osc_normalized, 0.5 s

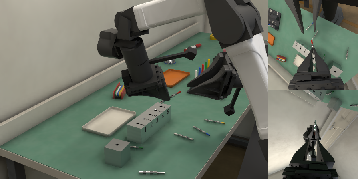R 323 96 972, 87 49 8, -44 84 -32, 26. L 385 125 951, -11 -40 -91, -44 84 -31, 7. Camera 87 997 1354, 38 -84 -39, -91 -41 -1

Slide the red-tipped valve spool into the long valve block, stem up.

[0.013, 0.028, -0.002, 0.005, -0.007, 0.011, 0.31, -0.027, -0.007, 0.012, -0.007, 0.039, 0.012, 0.93]
